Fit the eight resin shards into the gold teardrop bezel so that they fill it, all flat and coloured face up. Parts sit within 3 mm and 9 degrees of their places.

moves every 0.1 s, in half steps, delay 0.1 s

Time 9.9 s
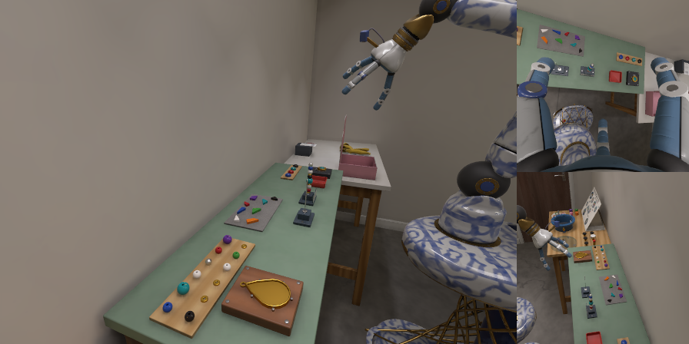C519 R576500445451577541564500577142t500418647i571541647m429541647e681479401

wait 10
B503502500
B511507500
B522514500
B531520501
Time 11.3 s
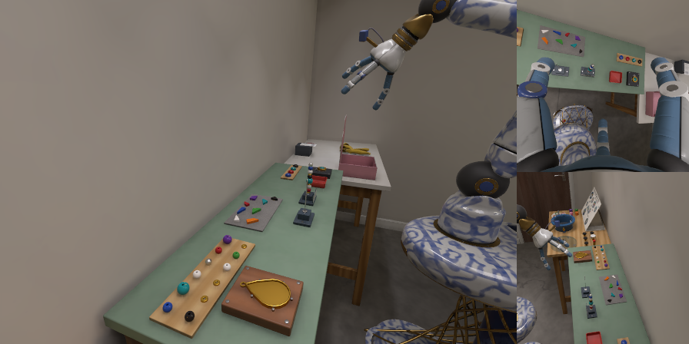C519 R574500444451577541564500577142t500418647i571541647m429541647e679479400

B537524501
B540526501
B539525501
B536522500
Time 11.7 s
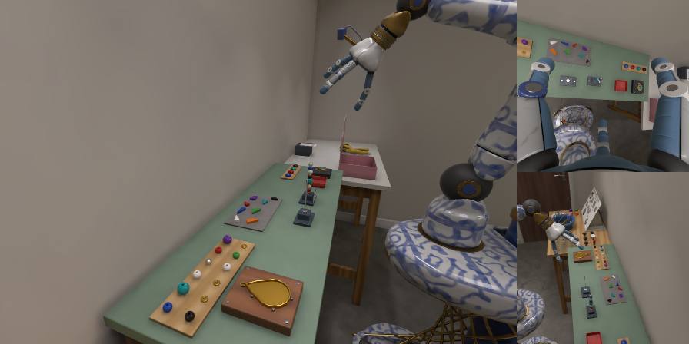C519 R556500438451577541564500577142t500418647i571541647m429541647e662479394

B529518500
B520513500
B509506500
hold
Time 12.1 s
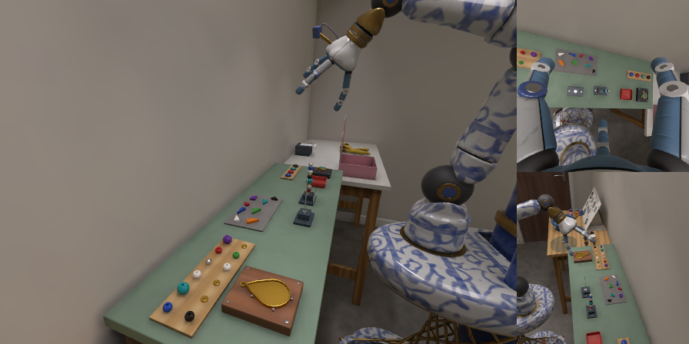C519 R541500433451577541564499577142t500418647i571541647m429541647e647479389

hold
hold
hold
hold
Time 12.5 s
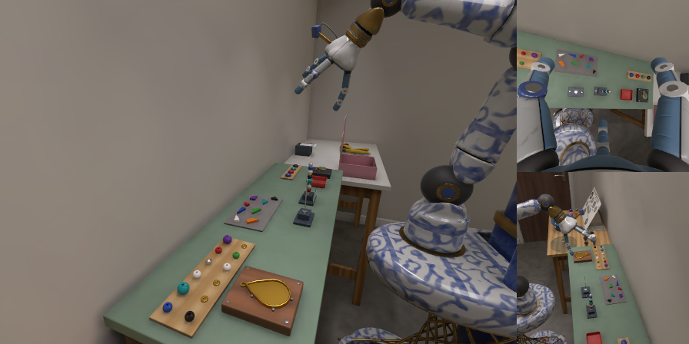C519 R541500433451577541564500577142t500418647i571541647m429541647e647479389

R499502502t500502500i499499500m501499500
R497504501t500507500i494497500m506497500
Rt500512500i490494500m510494500
Rt500511500i490495500m510495500
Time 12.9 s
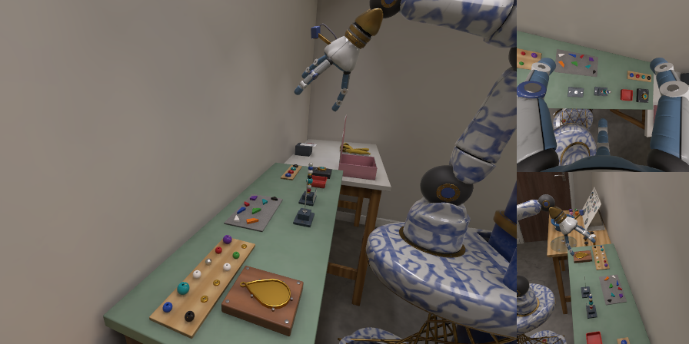C519 R541501433451577541564500577142t500421647i568539647m432539647e647479389

R500500500t500508499i491495499m509495499
Rt500506500i491495500m509495500
R499502502t500505500i491494500m509494500
R487520506498494496500t500506500i490494500m510494500
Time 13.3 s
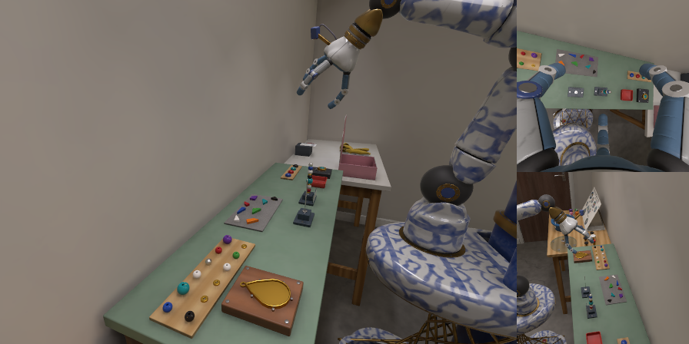C519 R541501433451577541564500577114t500434647i556532647m444532647e647479389

R462564517488482488500t500507500i496498500m504498500
R437618528482472480500t500508500i496498500m504498500
R430654528478466478500t500508500i497498500
R442654519481468482500t500502500i491495499m509495499
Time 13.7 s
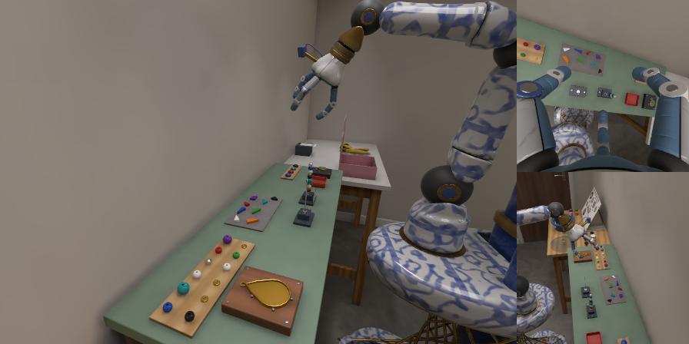C519 R533515436454584529554501584097t500442647i548528647m452528647e639477395

R464622514486476487500t500498500i499499500m501499500
R484564507494488494500t500502500
Rm497501500
Ri501501500
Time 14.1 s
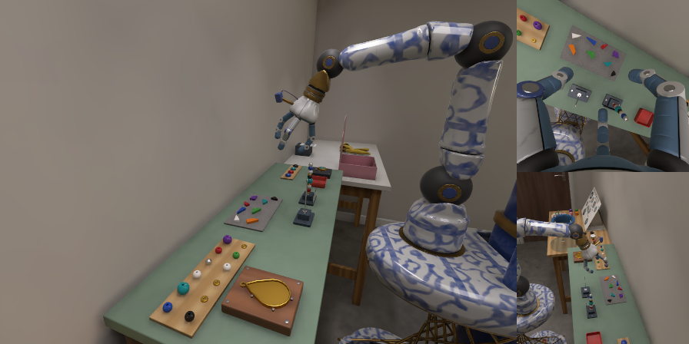C519 R525541439459591512539505592089t500444647i544525647m456526647e626476402

R500500500
hold
R500500500500498500500t500505500i495497500m505497500
R498500499501494498500t500511497i491494497m510495497
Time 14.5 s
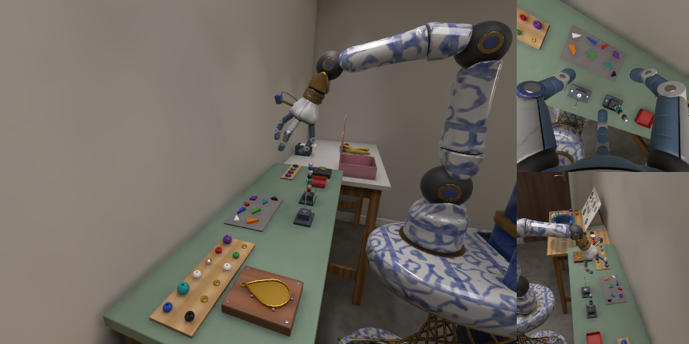C519 R525541439459590512539505592089t500448647i545526647m454526646e626476402

R496500500505484496500t500512495i490494495m511494495
R491502499511474493500t500511491i490494490m510494491
R488504500515466490500t500511489i489494489m511494489
R487506499516456489500t500512491i490494491m510494491
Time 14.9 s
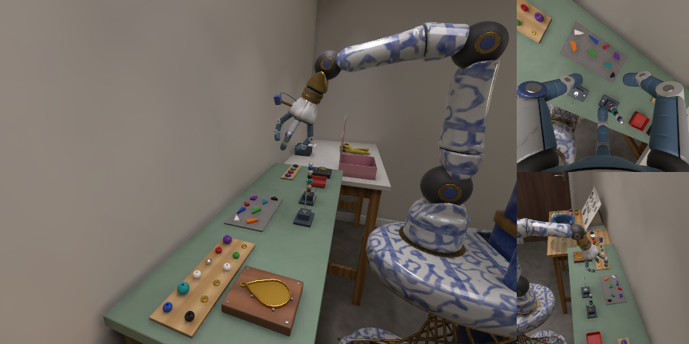C519 R524541439461591511528500596062t500461641i534519641m466519641e624476403

R484510500517448487500i490495495m509495495
R481514501520442486500i496498498m504498498
R479518500521434484500i496498500m504498500
R479520500522428483500t500502500
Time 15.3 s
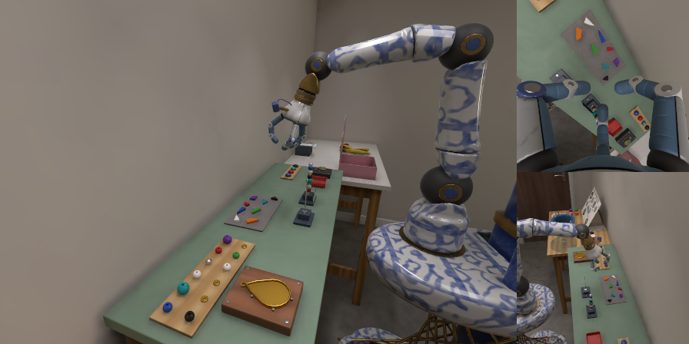C519 R520544438466593510488486598038t500473633i523513633m477513633e618476406

R478524499522424483500t500495502i497498499m503498499
R476528497522418483500t500504497i491494495m510494495
R476532497522414483500t500503499i498499499m502499499
R473536498519412483500t500507497i496498498m504498498
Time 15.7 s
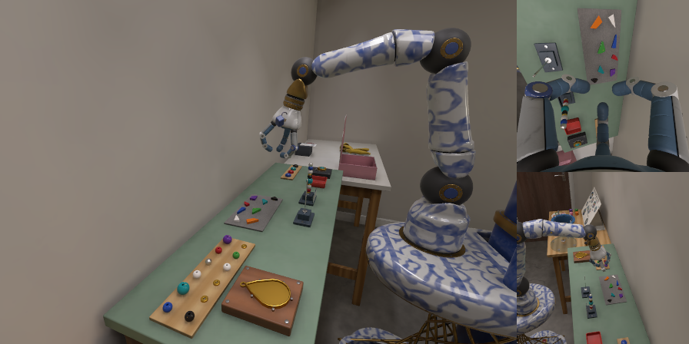C519 R516549438474596507434476571032t500472633i519511631m481511631e609478409

R473542498517410482500t500500501i503502502m496502502e450516515
R474544496515410483500t500500501i504502502m496502502
R474544496512410484500
R476548497511412485500
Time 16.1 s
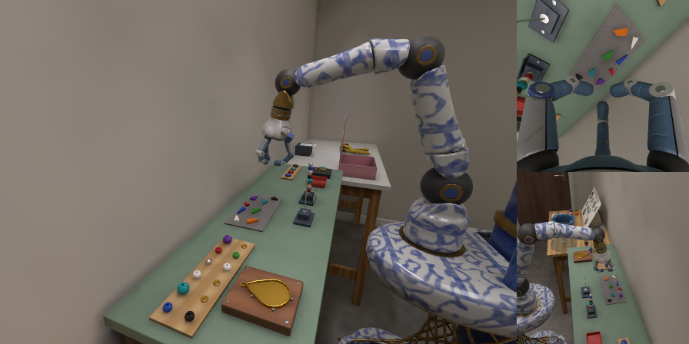C519 R510558437482598505402482509028t500476632i518511631m482510631e598481413

R478550499510416487500
R477552496507418488500
R478552499504422489500
R480554498502428489500
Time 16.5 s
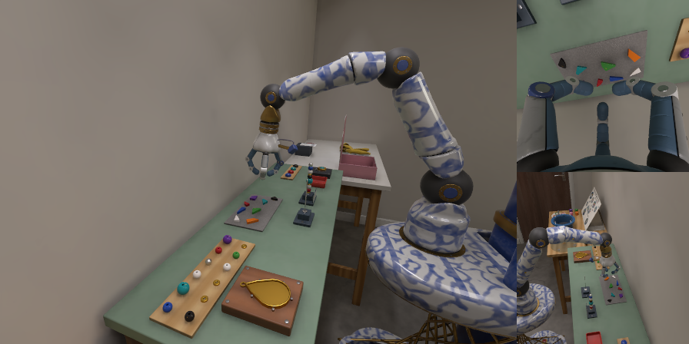C519 R505569436491600503416494446031t500476632i520512632m480511632e588487418

R483552497501436491500
R483550497501444494500
R488546497500452496500
R489542498500462496500
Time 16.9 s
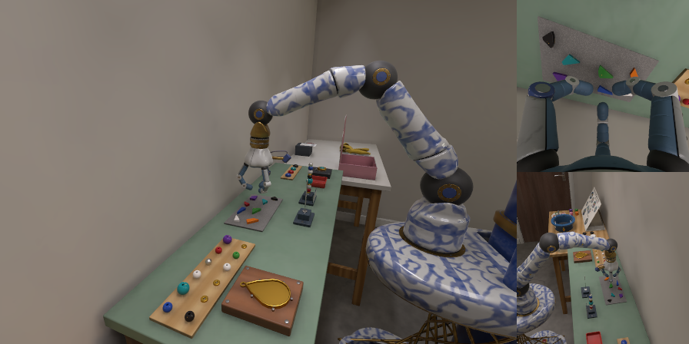C519 R501581436497600500452499412031t500476632i520512632m480511632e579494423

R494538499499474497500
R497534498498484499500
R498524499500492500500
R500516500
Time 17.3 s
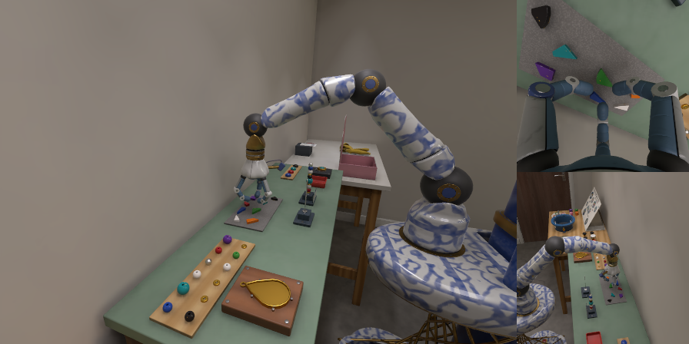C519 R499590435500600499473499404031t500476632i520512632m480511632e575498426

R500508500
hold
hold
R500500500
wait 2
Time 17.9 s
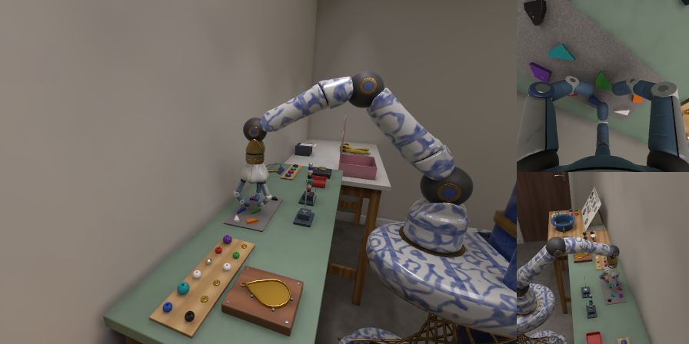C519 R499592435500600500474500403031t500476632i520512632m480511632e574499426

R501512503500502500500t500502500i498499500m501499500
R502522504500504500500t500503499i497499499m503499499
R503524502t500502500i499499500m501499500
R502520501t500502499i498499499m502499499
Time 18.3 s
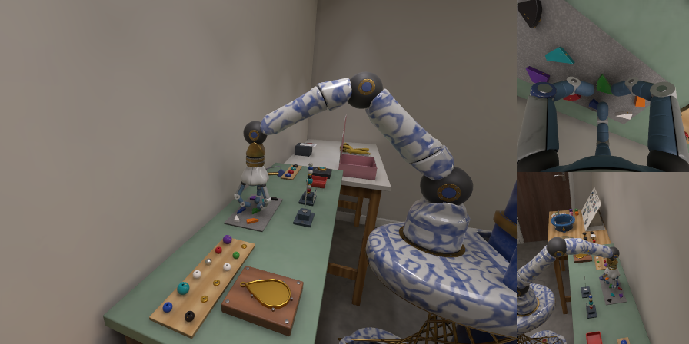C519 R499595436500600500472500404027t500478632i519511632m481511632e573500427

R500516500t500500501i500500501m500500501
R500512500
hold
hold
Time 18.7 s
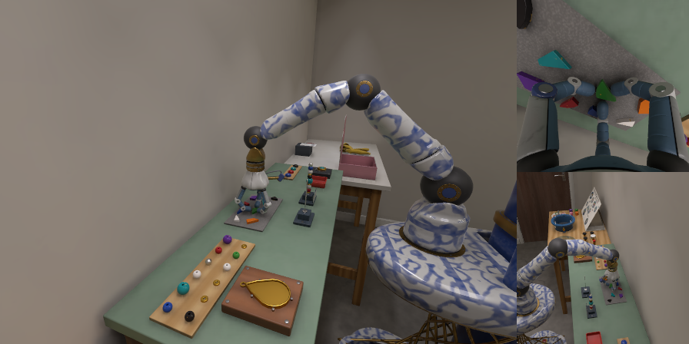C519 R500599436500600500472500404027t500479633i518511633m481511633e572501427

hold
R500502500
R500508500
R500510500
R500500500
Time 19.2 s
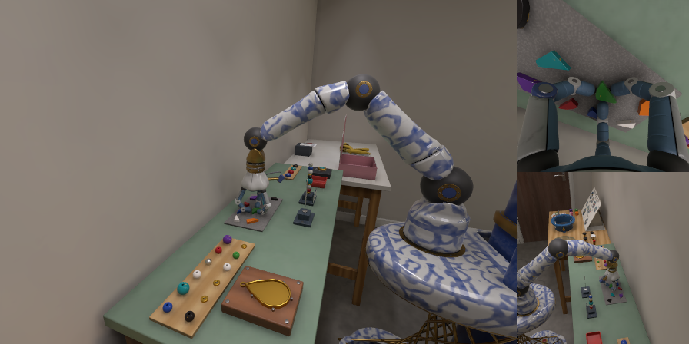C519 R500600436500600500472500404027t500478633i519511633m482511633e572501427

hold
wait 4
R500498500
R502492501
R504488500
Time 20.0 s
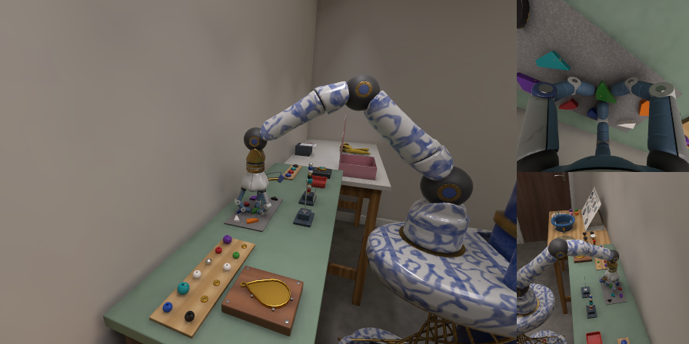C519 R500600436500600500472500404027t500478633i519511633m482511633e572501427

R503492499
hold
hold
hold
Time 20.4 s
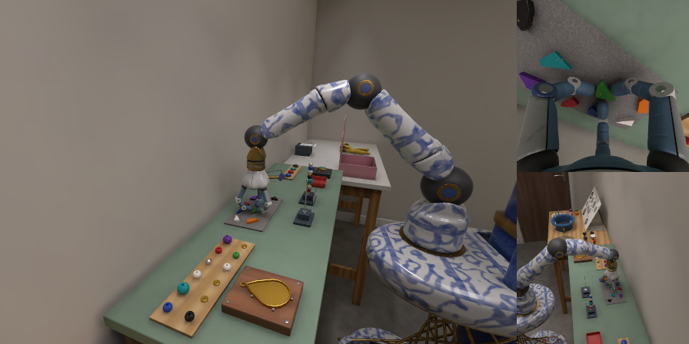C519 R500598436500600500472500404027t500478633i519511633m482511633e573501427

Rt500503500i497498500m503498500
Rt500505500i495497500m504497500
Rt500505500m505497500
Rt500504500i495497500m505497500
Rt500504500i495497500m505498500
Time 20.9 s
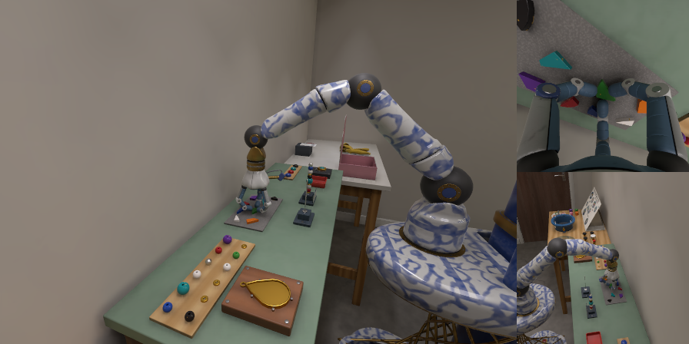C519 R500598436500600500472500404018t500483633i515508633m485508633e573501427

Rt500500499i498499499m502499499
Rt500502497i495497496m505498496
hold
Rt500502498
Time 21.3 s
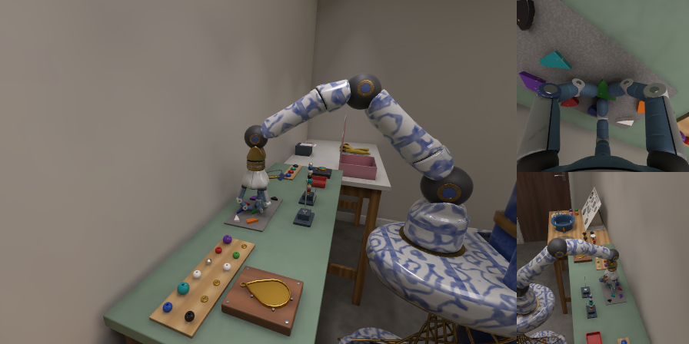C519 R500598436500600500472500404017t500483633i514508634m486507634e573501427

Rt500502499
hold
hold
R500492500
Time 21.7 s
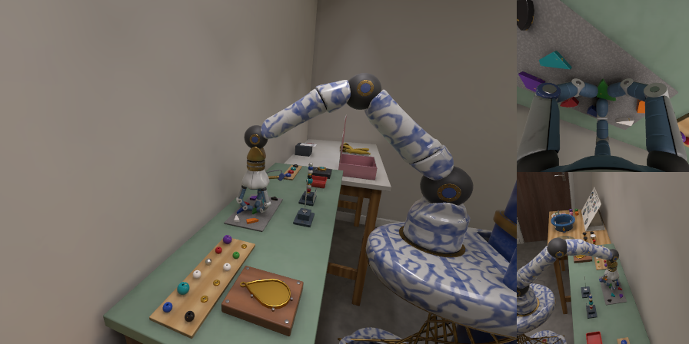C519 R500598436500600500472500404017t500483632i514508633m486507633e573501427

R500480500500502500500
R500462496501504503500
R500450488502508508500
R496450472504522521500
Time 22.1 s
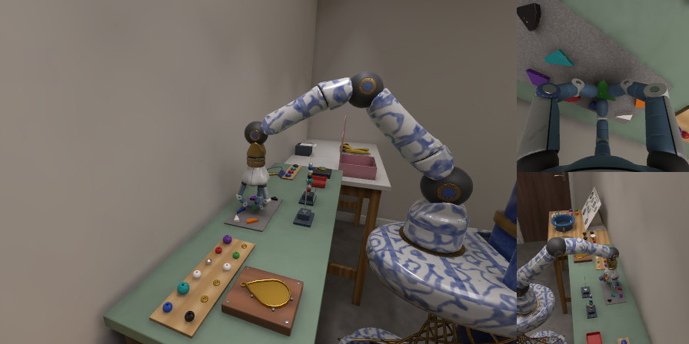C519 R500594436499600500471500404017t500483632i514508633m486507633e575499426

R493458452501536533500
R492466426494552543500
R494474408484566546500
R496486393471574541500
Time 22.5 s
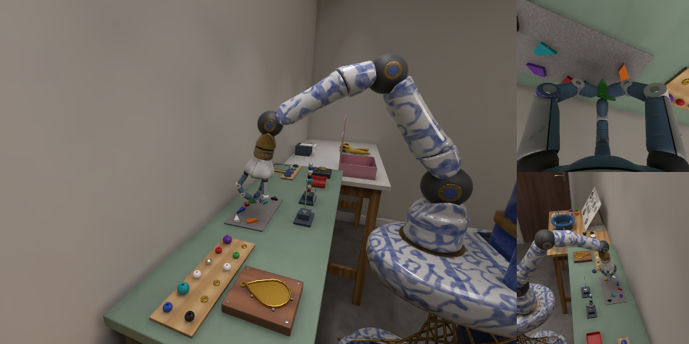C519 R498584425477597503447490415017t500483632i514508633m486507633e586488417

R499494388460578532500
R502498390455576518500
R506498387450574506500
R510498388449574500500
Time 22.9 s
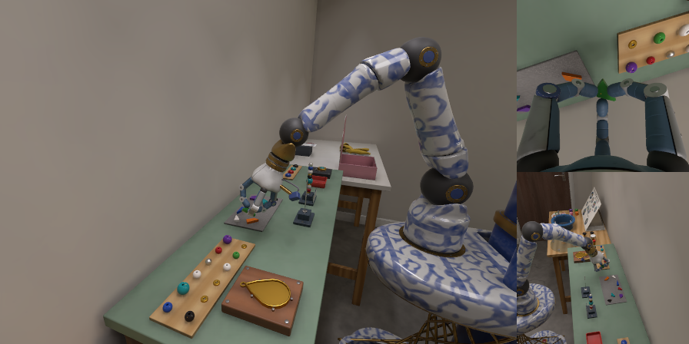C519 R497582401455589500417458464017t500483632i514508633m486507633e594483405

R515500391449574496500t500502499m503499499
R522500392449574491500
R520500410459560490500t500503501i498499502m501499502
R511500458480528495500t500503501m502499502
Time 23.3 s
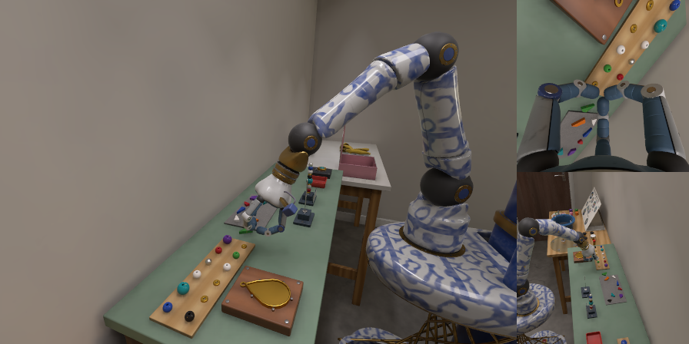C519 R500582376455589491414460532008t500486631i509505630m491506630e595482396

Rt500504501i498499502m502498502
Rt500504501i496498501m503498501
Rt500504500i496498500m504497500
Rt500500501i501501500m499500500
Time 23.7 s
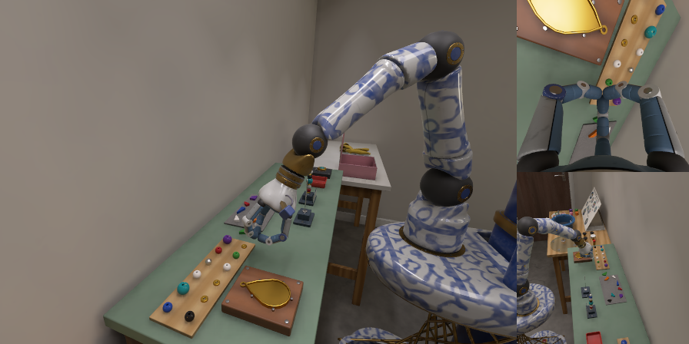C519 R502582371456589489418465545002t500490632i507504633m493504633e596482394

R496500511505492496500t500493500i507504499m493504499
R491502527512478491500t500487500i512507499m488507499
R483508553522458485500t500487501i512507500m488507500
R475512574529440478500t500492500m492505500
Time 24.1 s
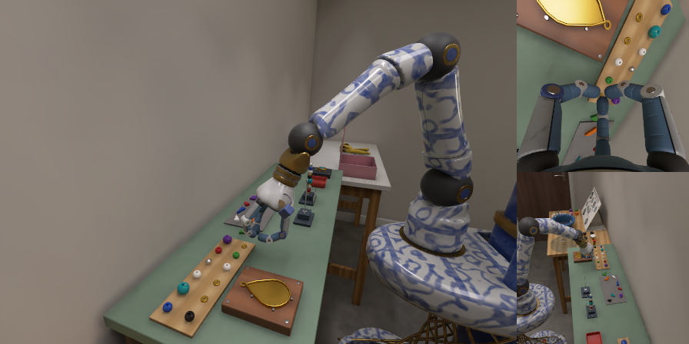C519 R501582374460591490414466537013t500484633i512507632m488507633e594483395

R472520590531428472500t500497499
R475528599528422468500
R482532594523424469500
R485536584516430472500
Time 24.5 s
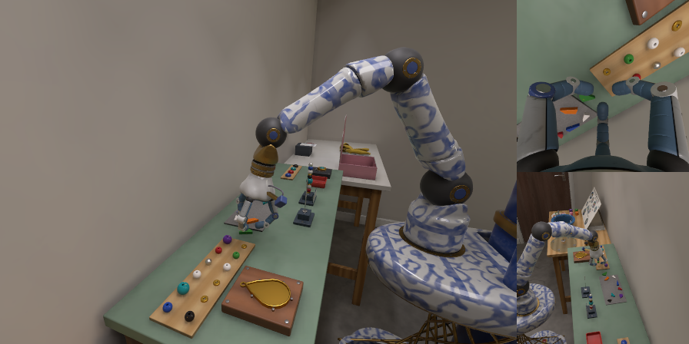C519 R496587392483598495403482482031t500477633i520512633m480511633e580490403

R492530558509452480500
R496524530504474489500
R499514513503488495500
hold
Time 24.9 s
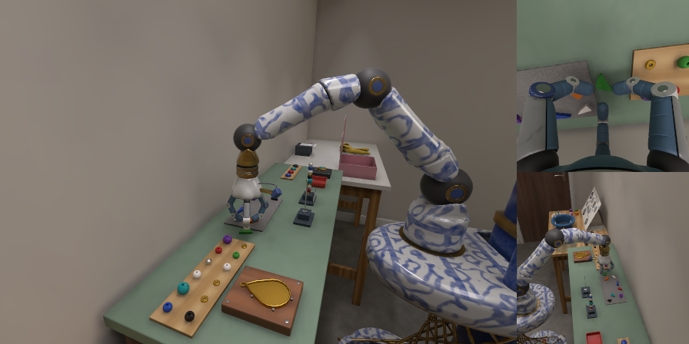C519 R494593406500600499416499445031t500477632i520512633m480512633e569499409

hold
R501508498t500502500i499499500m501500500
R498516499i498499499m502499499
R498518499t500503499i496498498m504498498
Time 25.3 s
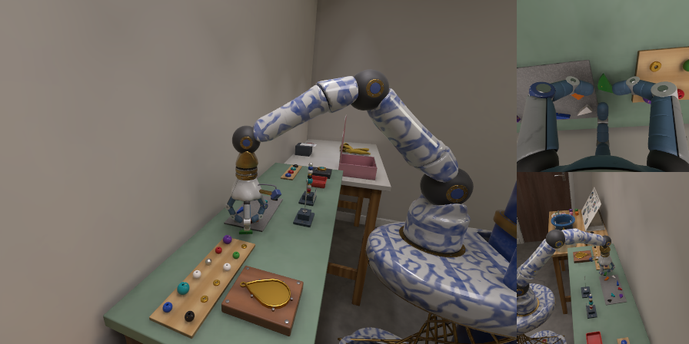C519 R494595406500600500417500444031t500477632i520512633m480512633e569500409

R500518500t500500499i499500500m501499500
R500514500t500502499i497498499m503498499
R500510500t500500501i500500501m500500501
R500506500t500501500i498499499m502499499
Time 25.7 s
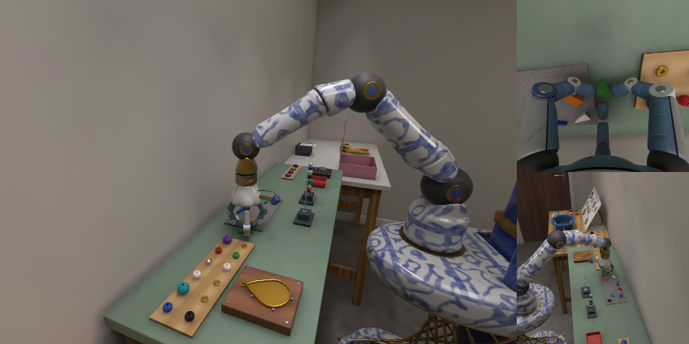C519 R494599406500600500417500444026t500479631i518510632m482510632e567501409

Rt500500501i501501501m499501501
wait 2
Rt500505500i496498500m504498500
hold
Rt500505500i496497500m504497500
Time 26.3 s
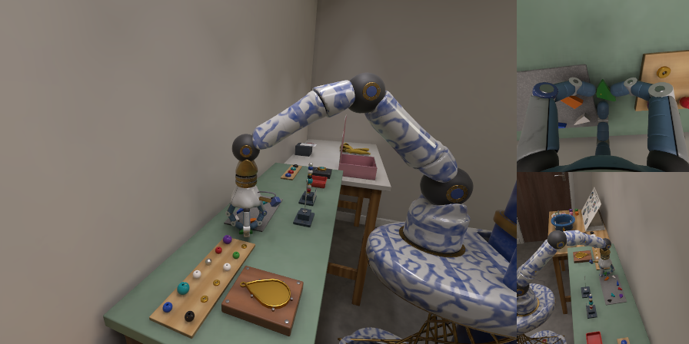C519 R494600406500600500417500444024t500481633i517510633m483510632e567501409

Rt500504500i496497500m504497500
Rt500499500i499499500m500499500
Rt500501498i496498496m503499497
Rm504499497
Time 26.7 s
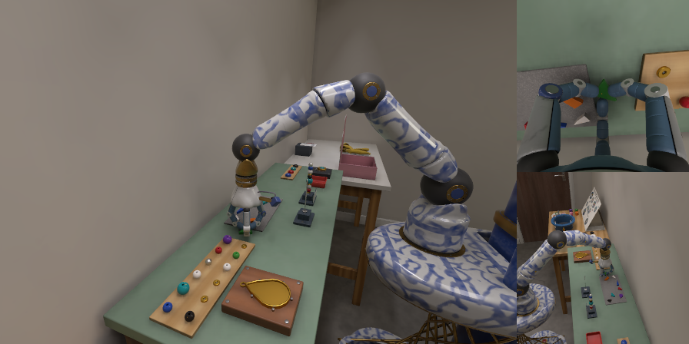C519 R494599406500600500417500444016t500485633i515508634m486507633e567501409

Ri496498497
Rm503499498
hold
hold
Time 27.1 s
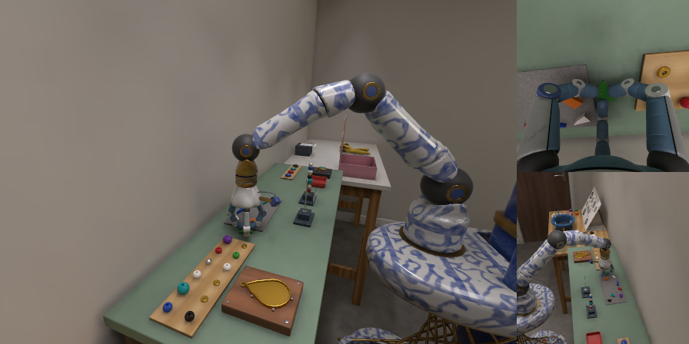C519 R494600406500600500417500444017t500484632i515508632m486507632e567501409

R500492500
R500480500
R500460496500504504500
R502444489500510512500
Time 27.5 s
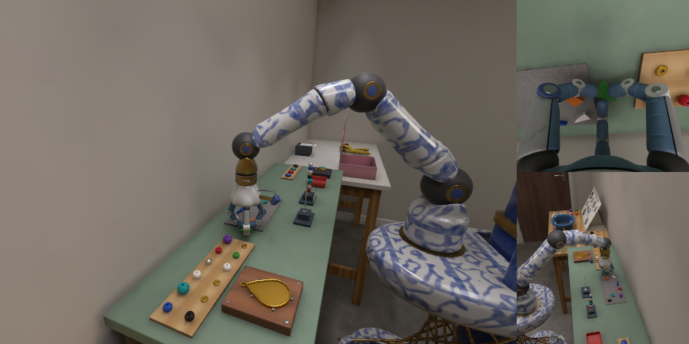C519 R494598406500600500417500444017t500484632i515508632m486507632e568501409

R507444472497522524500
R509452452493536535500
R513464431483552541500
R514474413473564542500
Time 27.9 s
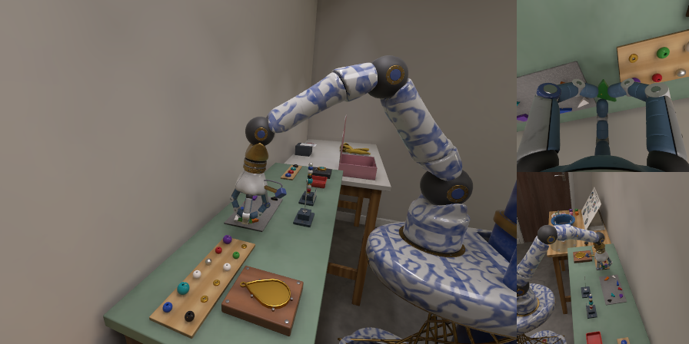C519 R495586400482598499410484459017t500484632i515508632m485507632e579491406

R519484404465570533500
R525494399456574520500
R528498396452574507500
R532500398451574492500
